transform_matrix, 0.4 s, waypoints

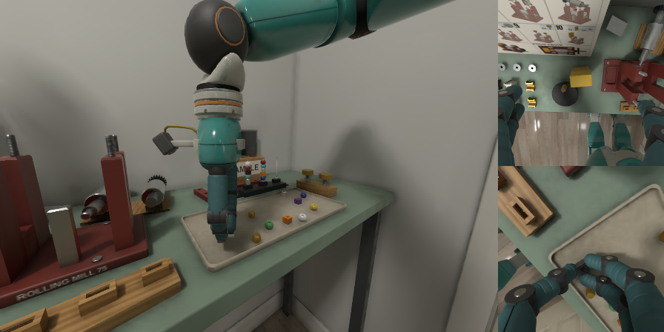R 370 -143 818, 0 1 -100, 86 -52 0, 3, tips 0 -12 145, 12 12 147, -12 5 145. L 509 225 1079, 0 0 -100, 0 -100 0, 126, tips 0 75 145, 12 -74 147, -12 -74 147. Base. Head -34 10. Camera 170 -52 945, 81 -55 -18, -56 -83 0
right matrix: 0.518 0.856 -0.001 0.370 0.855 -0.518 0.005 -0.143 0.004 -0.003 -1.000 0.818; gripper: 0.003; thumb: 0.000 -0.012 0.145; index: 0.012 0.012 0.147; middle: -0.012 0.005 0.145
left matrix: 1.000 0.000 0.000 0.509 0.000 -1.000 -0.001 0.225 0.000 0.001 -1.000 1.079; gripper: 0.126; thumb: 0.000 0.075 0.145; index: 0.012 -0.074 0.147; middle: -0.012 -0.074 0.147
base: 0.000 0.000 0.000
head: -0.599 0.183

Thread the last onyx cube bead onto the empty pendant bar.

right matrix: 0.527 0.850 -0.001 0.403 0.850 -0.527 0.005 -0.202 0.004 -0.004 -1.000 0.868; gripper: 0.000; thumb: 0.000 -0.006 0.143; index: 0.012 0.007 0.145
left matrix: 1.000 0.000 0.002 0.509 0.000 -1.000 0.000 0.225 0.002 0.000 -1.000 1.080
